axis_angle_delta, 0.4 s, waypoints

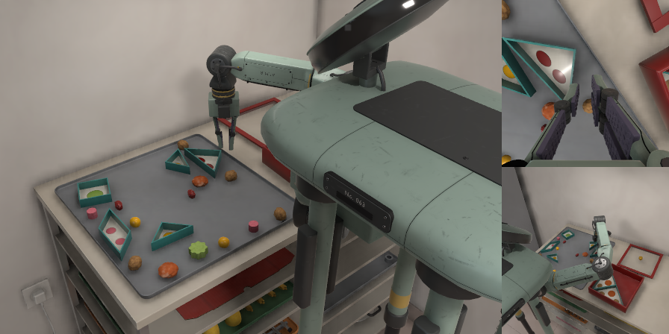R 728 -86 91, -1 0 -100, -56 -83 1, 17. Base. Camera -371 615 868, 68 -49 -55, -59 -81 -1

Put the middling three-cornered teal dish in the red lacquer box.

position: 3.8 5.3 -2.0; rotation: 0.00 -0.01 1.00 29.6
base: 0.0 0.0 0.0
